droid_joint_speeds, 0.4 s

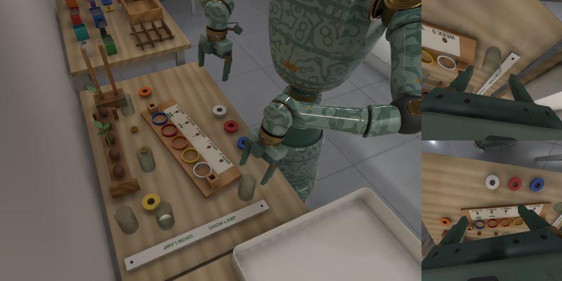R joints 94 42 -98 124 105 -98 109, 402 -143 215, 14 2 -99, -8 100 1, 110. L joints 63 41 -74 97 75 -89 82, 541 212 117, 34 0 -94, 0 100 0, 78. Torso joints 354. Base. Camera 940 510 821, -41 -51 -76, -77 63 -1

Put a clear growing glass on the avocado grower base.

[0.00, 0.00, 0.00, 0.00, 0.00, 0.00, 0.00, 0.00, -0.11, -0.12, -0.01, -0.29, -0.18, 0.23, -0.19, 0.29, 0.000, 0.000, 0.000, 0.000]
